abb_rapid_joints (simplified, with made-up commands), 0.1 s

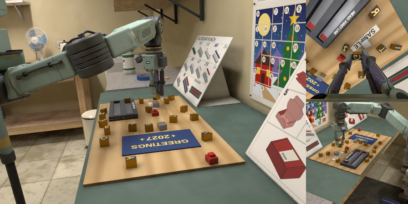R joints 40 103 -79 99 -75 99 -76, 716 98 941, 0 0 -100, 68 73 0, 25. Torso joints 618. Camera 584 -831 1177, 12 95 -28, 99 -14 -7
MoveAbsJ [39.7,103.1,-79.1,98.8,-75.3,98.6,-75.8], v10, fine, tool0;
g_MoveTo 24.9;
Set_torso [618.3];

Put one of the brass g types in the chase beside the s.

MoveAbsJ [38.8,105.7,-78.7,104.3,-71.3,96.9,-52.1], v300, fine, tool0;
g_MoveTo 21.2;
